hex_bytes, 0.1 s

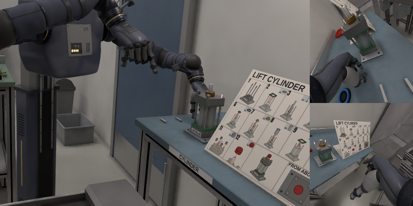R -31 173 1031, 15 97 21, 81 0 -59, 72, tips 15 -12 123, 15 106 124, 6 44 74, -10 40 66, -21 39 60. L 200 392 1304, -10 99 -8, -61 0 79, 11, tips 15 -28 124, 15 -66 126, 7 -44 73, -10 -40 66, -21 -39 60. Base. Camera 427, 2 26 97, 100 -9 0

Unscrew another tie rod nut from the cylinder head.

80080080080080080040E8008008008008008008008008008008008008008008008157FF74E800800800E138008008008008008007F47FD811800800800800800800800800800
